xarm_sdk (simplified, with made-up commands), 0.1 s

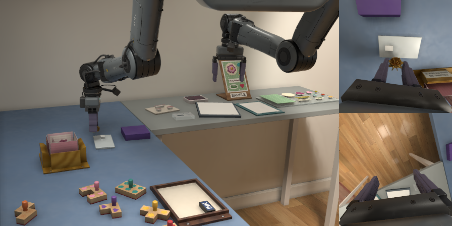R 531 -64 236, 0 0 -100, 0 100 0, 94. L 465 450 63, 0 0 -100, -100 -4 0, 37. Base. Camera -984 275 561, 95 -7 -29, -7 -100 2
right.set_servo_cartesian([530.7, -63.9, 236.1, 180.0, 0.0, 180.0])
right.set_gripper_position(850)
left.set_servo_cartesian([465.0, 449.8, 63.1, 180.0, 0.2, -87.8])
left.set_gripper_position(334)
base.move(0.0, 0.0, 0.0)

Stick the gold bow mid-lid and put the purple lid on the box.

right.set_servo_cartesian([530.9, -64.0, 236.2, 180.0, 0.0, 180.0])
left.set_servo_cartesian([479.7, 419.5, 66.1, 180.0, 0.2, -96.8])
left.set_gripper_position(307)
base.move(-0.1, 0.0, 0.0)
